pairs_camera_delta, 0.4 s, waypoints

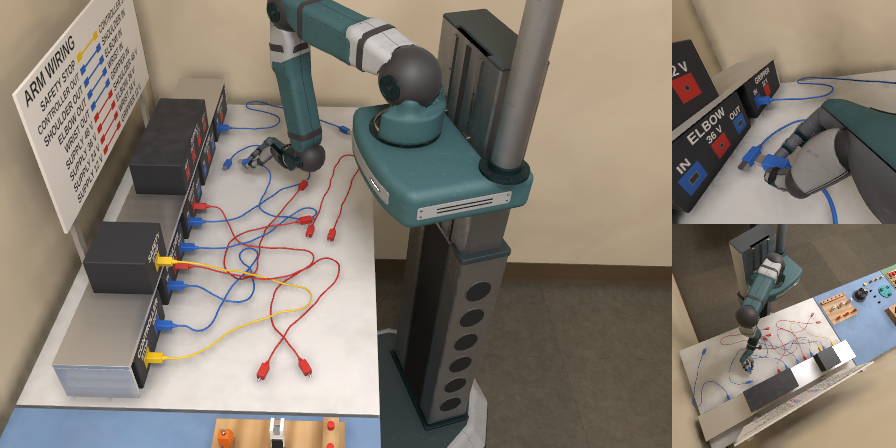R -232 -168 1646, -82 39 43, 8 -66 75, 4, tips 15 34 124, 16 60 125, 7 45 63. Base. Camera 1814, 1 -75 -66

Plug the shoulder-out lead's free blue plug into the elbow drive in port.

position x=-1 y=+0 z=+0 rotation rx=+0.0 ry=+0.1 rz=+0.0 grip=-4 thumb thumb_x=+1 thumb_y=+12 thumb_z=-4 index index_x=+2 index_y=-13 index_z=-5 middle middle_x=+0 middle_y=+0 middle_z=+0 | base forward=-43 left=-2 turn_left=+4.8
